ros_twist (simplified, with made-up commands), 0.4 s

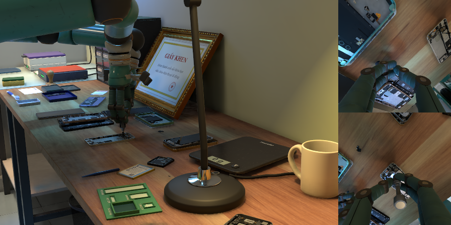R 504 -83 66, 1 0 -100, -70 -72 -1, 3, tips 0 -10 145, 12 10 146, -12 12 146. L 549 66 34, -28 -12 -95, -70 -65 29, 0, tips 0 6 145, 12 -4 146, -12 -3 146. Base. Camera 71 -1256 391, 43 87 -25, 89 -45 -2

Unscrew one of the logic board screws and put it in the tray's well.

right_twist: {linear: {x: 0.002, y: -0.002, z: 0.006}, angular: {x: 0.00, y: 0.00, z: 0.00}}
right_gripper: {position: 0.000}
right_thumb: {thumb_x: 0.000, thumb_y: -0.017, thumb_z: 0.010}
right_index: {index_x: 0.000, index_y: 0.011, index_z: 0.006}
right_middle: {middle_x: 0.000, middle_y: 0.011, middle_z: 0.006}
left_twist: {linear: {x: 0.000, y: 0.000, z: 0.000}, angular: {x: 0.00, y: 0.00, z: 0.00}}
left_gripper: {position: 0.000}
left_thumb: {thumb_x: 0.000, thumb_y: 0.000, thumb_z: 0.000}
left_index: {index_x: 0.000, index_y: 0.000, index_z: 0.000}
left_middle: {middle_x: 0.000, middle_y: 0.000, middle_z: 0.000}
cmd_vel: {linear: {x: 0.000, y: 0.000}, angular: {z: 0.000}}
